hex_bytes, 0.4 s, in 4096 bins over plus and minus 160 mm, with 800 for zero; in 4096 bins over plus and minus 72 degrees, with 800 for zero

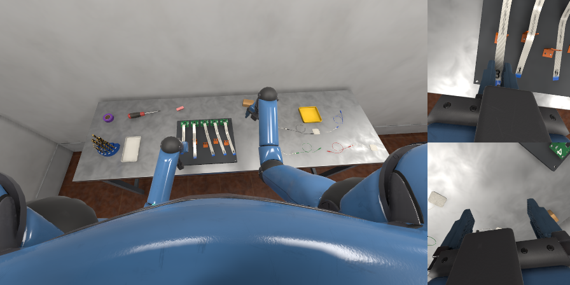R 226 737 493, 0 100 10, -71 -7 70, 94. L -169 767 341, -2 93 36, 100 0 6, 15. Camera 864, 0 90 44, 100 0 0

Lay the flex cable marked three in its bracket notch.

80080080080080080000075A7F7A3E800800800D83
